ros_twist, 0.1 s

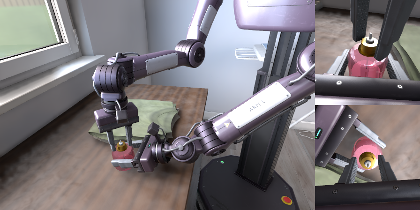R 587 -196 84, 4 -1 -100, 97 -25 4, 40. L 591 -201 41, 52 -82 -25, -84 -54 0, 67. Base. Camera 772 209 449, -56 -67 -49, -74 67 -7

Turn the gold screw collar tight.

right_twist: {linear: {x: -0.001, y: 0.002, z: 0.004}, angular: {x: -0.09, y: 0.01, z: 2.00}}
right_gripper: {position: 0.040}
left_twist: {linear: {x: 0.000, y: 0.000, z: 0.000}, angular: {x: 0.00, y: 0.00, z: 0.00}}
left_gripper: {position: 0.057}
cmd_vel: {linear: {x: 0.000, y: 0.000}, angular: {z: 0.00}}
